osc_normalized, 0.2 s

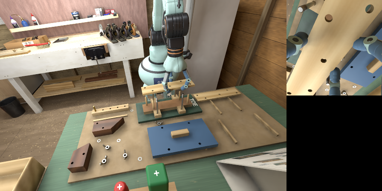R 419 -39 163, 0 1 -100, 100 -1 0, 66, tips 0 -49 147, 31 20 146, -32 20 146. Base. Camera 917 -214 522, -79 5 -61, 14 98 -11

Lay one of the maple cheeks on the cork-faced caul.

[-0.001, -0.011, -0.176, 0.000, 0.000, 0.000, 0.28, 0.000, 0.000, 0.000, 0.000, 0.000, 0.000, 0.000, 0.000, 0.000, 0.000, 0.000, 0.000]
